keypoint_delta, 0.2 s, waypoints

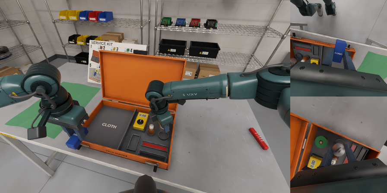R 84 472 363, 23 97 8, 35 0 -94, 39. L -220 366 245, 1 100 1, -96 1 27, 29. Base. Head 0 40. Camera 560, 0 64 77, 100 0 0

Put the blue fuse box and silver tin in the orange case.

R501517499503500498500500506 L500500500505500499496500502 B500500500 E499500
